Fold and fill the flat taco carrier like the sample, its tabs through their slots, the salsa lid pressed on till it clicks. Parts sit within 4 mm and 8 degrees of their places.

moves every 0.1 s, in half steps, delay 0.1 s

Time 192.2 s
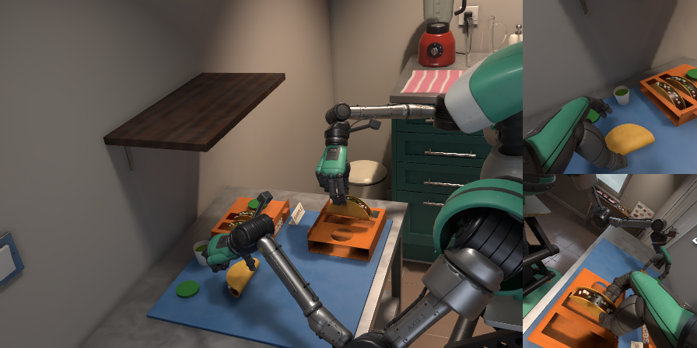C527 R538677547510599492459497409023t515526624i523565625m506563626r490542558l478541553e621643590 L466688505509592537592507461081t515501625i524406626m506406626r490460566l479461559e531685418

R498524496513484501500
R496538495512486500500
R498542499
R500542500
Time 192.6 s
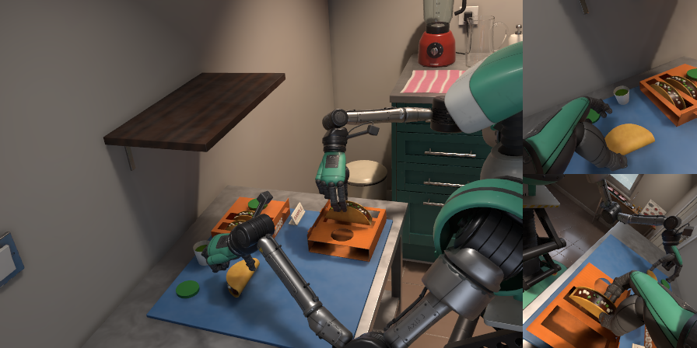C527 R538682546510600499467503406023t515526624i523565625m506563626r490542558l478541553e618643589 L466688505509592537592507461081t515501625i524406626m506406626r490460566l479461559e531685418

R502538501
R501532498
R500524500
hold
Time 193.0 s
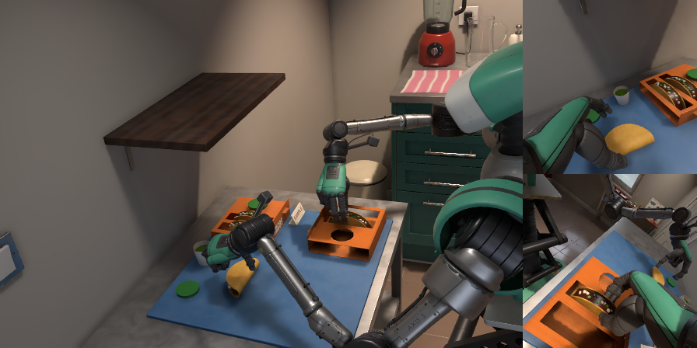C527 R538690547510600499467503406023t515526624i523565625m506563626r490542558l478541553e619647589 L466688505509592537592507461081t515501625i524406626m506406626r490460566l479461559e531685418

R500504500
hold
hold
Rt501506499i500498500m500496499 L501518498t500499500i500502500m500502500
Rt500502500i500499500m500499500 L502534497t500497500i500504500m500504500
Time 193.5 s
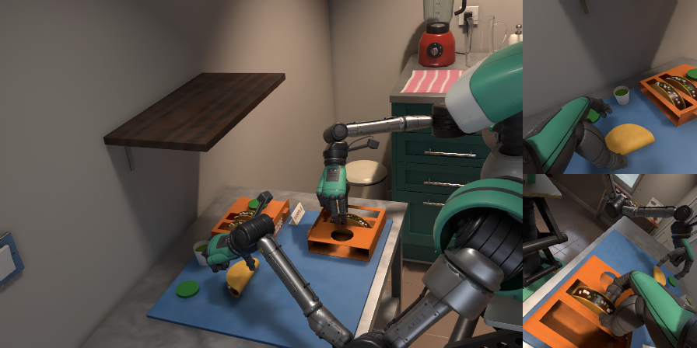C527 R538691547510600499467503406023t515526624i523565625m506563626r490542558l478541553e619647589 L466688505509592537592507461080t515501625i524406626m506406626r490460566l479461559e531685418

Rt500499500i500501500m500501500 L502544497t500497500i500504500
R500496500t500499500m500501500 L501538498t500497500i500504500m500504500
R500478500t500499500i500502500m500502500 L502536501t500497500i500504500m500505500
R498458499t500498500i500503500m500503500e496478502 L502532501t500497500i500504500m500505500
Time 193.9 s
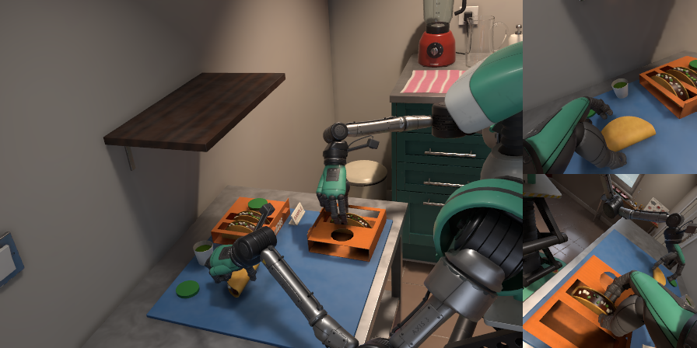C527 R538690547510600499467503406027t516524625i524566625m506565626r490542558l478541553e619647589 L467696504509592537592507461072t515497625i524411626m506411626r490460566l479461559e534687416

R495450501500506500500t500495500i500506500m500507500r500500501l500500501 L500520500t500497500i500504500m500505500
R491454507499514497500t500490499i500511500m500513499r500499504l501498503 Lt500497500i500504500m500505500
R486462512497524494500t500489499i500513500m500514499 Lt500497500i500504500m500505500
R482470515495532492500t500493500i500509500r500500504l500498503 Lt500497500i500505500m500506500
